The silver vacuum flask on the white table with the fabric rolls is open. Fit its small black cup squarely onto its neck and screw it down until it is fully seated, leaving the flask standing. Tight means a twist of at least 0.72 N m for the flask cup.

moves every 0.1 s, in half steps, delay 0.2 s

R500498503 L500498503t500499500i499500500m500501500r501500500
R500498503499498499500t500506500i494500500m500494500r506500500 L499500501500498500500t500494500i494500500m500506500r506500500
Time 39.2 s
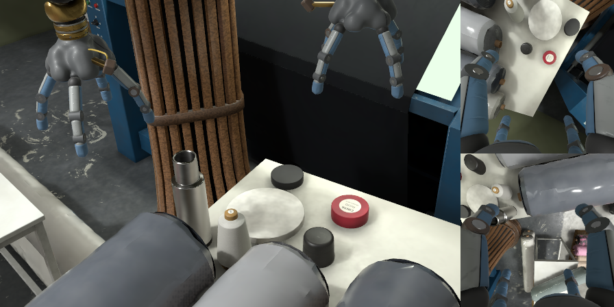C534 R423638495501600499400501502195t500390679i609500679m500609679r391500679e341573563 L560634520500600499449500586195t500610679i610500679m500390679r390500679e605581614

R498498504496494498500t500512500i489500500m500489500r511500500 L496502501500494500500t500488500i488500500m500512500r512500500
R498500504490490498500t500511500i489500500m500489500r511500500 L494504500500486500500t500489500i488500500m500512500r512500500
R498500504486486497500t500509500i489500500m500489500r511500500 L490506498500480500500t500491500i489500500m500511500r511500500
R497500506482480495500t500506500i489500500m500489500r511500500 L487510495500474500500t500494500i489500500m500511500r511500500
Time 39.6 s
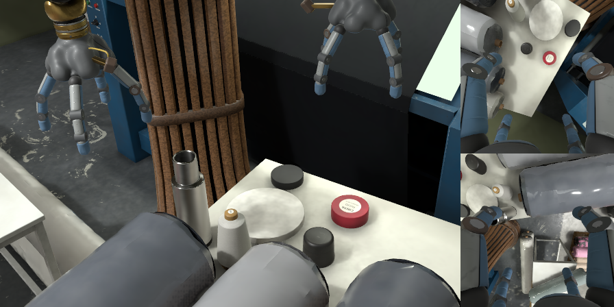C534 R423638495502600496400502499182t500399679i601500679m500601679r399500679e340573564 L560635520500600500446500584182t500601679i601500679m500399679r399500679e605581614

R497500506479476495500t500505500i489500500m500489500r511500500 L486514494500470500500t500495500i489500500m500511500r511500500
R498502507476474495500t500505500i489500500m500489500r511500500 L483518494500468500500t500495500i489500500m500511500r511500500
R498502507475472493500t500507500i490500500m500490500r510500500e462516524 L483522494500466500500t500493500i489500500m500511500r511500500
R498504507475472493500t500508500i496500500m500496500r504500500 L486524494497464500500t500492500i489500500m500511500r511500500
